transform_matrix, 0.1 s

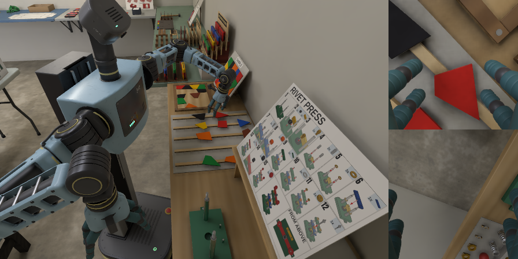R 250 -402 229, -1 0 -100, 73 68 0, 112, tips 19 -66 131, 19 66 131, -19 66 131, -19 -66 131. L 362 435 43, -22 9 -97, 42 91 -1, 63, tips 18 40 131, 19 -39 131, -19 -40 131, -19 39 131. Base. Camera 486 -607 747, -18 75 -63, 97 23 0
right matrix: -0.684 0.729 -0.006 0.250 0.729 0.684 -0.001 -0.402 0.003 -0.005 -1.000 0.229; gripper: 0.112; thumb: 0.019 -0.066 0.131; index: 0.019 0.066 0.131; middle: -0.019 0.066 0.131; ring: -0.019 -0.066 0.131
left matrix: -0.880 0.423 -0.216 0.362 0.412 0.906 0.095 0.435 0.236 -0.006 -0.972 0.043; gripper: 0.063; thumb: 0.018 0.040 0.131; index: 0.019 -0.039 0.131; middle: -0.019 -0.040 0.131; ring: -0.019 0.039 0.131
base: 0.000 0.000 0.000

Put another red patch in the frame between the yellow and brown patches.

right matrix: -0.684 0.730 -0.006 0.250 0.730 0.684 0.000 -0.402 0.004 -0.005 -1.000 0.229
left matrix: -0.880 0.423 -0.216 0.363 0.412 0.906 0.095 0.436 0.236 -0.005 -0.972 0.039; gripper: 0.060; thumb: 0.018 0.039 0.131; index: 0.019 -0.036 0.131; middle: -0.019 -0.038 0.131; ring: -0.019 0.036 0.131
